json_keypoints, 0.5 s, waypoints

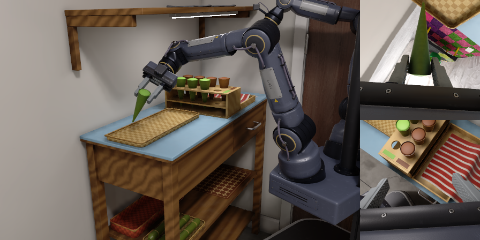R 413 42 251, 29 51 -81, 87 -49 0, 110. L 357 598 150, -23 82 -52, -75 -49 -45, 38. Base. Camera -595 1133 412, 78 -55 -30, -59 -81 -2
{"right": {"points": [378.8, -19.4, 347.9, 356.4, 74.1, 251.1, 469.8, 10.5, 250.7]}, "left": {"points": [384.9, 499.2, 211.9, 335.1, 583.7, 136.9, 378.4, 612.3, 162.8]}, "base": [0.0, 0.0, 0.000]}

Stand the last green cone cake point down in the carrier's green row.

{"right": {"points": [378.1, -18.8, 348.3, 356.9, 74.9, 251.4, 469.3, 9.5, 250.8]}, "left": {"points": [335.5, 400.5, 265.1, 339.4, 504.1, 198.4, 393.5, 495.4, 212.0]}, "base": [0.1, -0.7, -0.001]}
